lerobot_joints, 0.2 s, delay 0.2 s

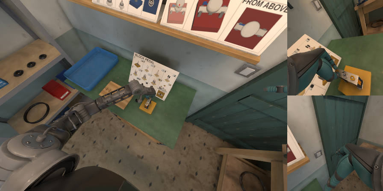R joints 113 61 -84 121 -115 98 -55, 539 -258 612, 49 29 -82, 50 -87 0, 96, tips 15 -12 123, 21 106 124, 4 106 125, -13 107 122. L joints 18 34 -34 102 42 -60 -7, 520 151 142, 1 0 -100, -76 65 0, 3, tips 16 -34 124, 16 -59 125, 6 -43 70, -10 -40 63. Torso joints 523. Base. Head 31 64. Camera 213 32 846, 38 22 -90, 51 -86 0
{"right_j1.pos": 113.2, "right_j2.pos": 60.9, "right_j3.pos": -83.7, "right_j4.pos": 120.6, "right_j5.pos": -115.4, "right_j6.pos": 98.3, "right_j7.pos": -55.5, "right_grip.pos": 100, "right_thumb_x.pos": 14.9, "right_thumb_y.pos": -12.0, "right_thumb_z.pos": 123.1, "right_index_x.pos": 21.1, "right_index_y.pos": 105.7, "right_index_z.pos": 124.2, "right_middle_x.pos": 3.9, "right_middle_y.pos": 106.3, "right_middle_z.pos": 125.3, "right_ring_x.pos": -12.5, "right_ring_y.pos": 106.7, "right_ring_z.pos": 121.6, "left_j1.pos": 17.7, "left_j2.pos": 33.6, "left_j3.pos": -33.6, "left_j4.pos": 101.7, "left_j5.pos": 41.6, "left_j6.pos": -60.1, "left_j7.pos": -7.1, "left_grip.pos": 3, "left_thumb_x.pos": 15.6, "left_thumb_y.pos": -33.6, "left_thumb_z.pos": 123.9, "left_index_x.pos": 15.7, "left_index_y.pos": -59.3, "left_index_z.pos": 124.7, "left_middle_x.pos": 6.4, "left_middle_y.pos": -43.3, "left_middle_z.pos": 70.3, "left_ring_x.pos": -9.7, "left_ring_y.pos": -40.2, "left_ring_z.pos": 62.8, "t1.pos": 522.9, "forward.pos": 0.0, "left.pos": 0.0, "turn_left.pos": 0.0, "pan.pos": 30.5, "tilt.pos": 63.9}

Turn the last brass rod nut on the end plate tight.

{"right_j1.pos": 113.3, "right_j2.pos": 60.7, "right_j3.pos": -83.6, "right_j4.pos": 120.4, "right_j5.pos": -115.3, "right_j6.pos": 98.4, "right_j7.pos": -55.6, "right_grip.pos": 100, "right_thumb_x.pos": 14.9, "right_thumb_y.pos": -12.0, "right_thumb_z.pos": 123.1, "right_index_x.pos": 21.1, "right_index_y.pos": 105.6, "right_index_z.pos": 124.3, "right_middle_x.pos": 3.9, "right_middle_y.pos": 106.3, "right_middle_z.pos": 125.3, "right_ring_x.pos": -12.6, "right_ring_y.pos": 106.7, "right_ring_z.pos": 121.6, "left_j1.pos": 21.3, "left_j2.pos": 34.7, "left_j3.pos": -35.0, "left_j4.pos": 97.4, "left_j5.pos": 54.4, "left_j6.pos": -60.7, "left_j7.pos": -24.4, "left_grip.pos": 0, "left_thumb_x.pos": 15.7, "left_thumb_y.pos": -37.2, "left_thumb_z.pos": 122.8, "left_index_x.pos": 16.4, "left_index_y.pos": -55.7, "left_index_z.pos": 123.6, "left_middle_x.pos": 6.0, "left_middle_y.pos": -43.6, "left_middle_z.pos": 67.2, "left_ring_x.pos": -9.7, "left_ring_y.pos": -41.5, "left_ring_z.pos": 59.5, "t1.pos": 521.7, "forward.pos": 0.1, "left.pos": 0.0, "turn_left.pos": 0.0, "pan.pos": 30.5, "tilt.pos": 63.9}
